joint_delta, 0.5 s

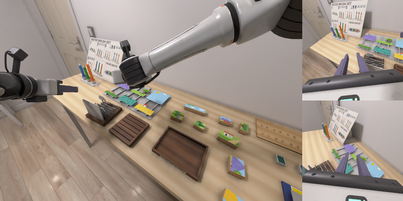R joints 128 9 -127 99 -124 55 107, 643 -23 1029, 86 4 -50, 4 -100 -1, 34. L joints 107 61 -102 112 -123 49 53, 627 242 1014, 80 -17 -57, -21 -98 0, 33. Torso joints 290. Base. Head -12 38. Camera 155 -18 1271, 77 -16 -62, -21 -98 0

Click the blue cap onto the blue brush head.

R500499500499501502500500 L500501500501499500501500 B500500313
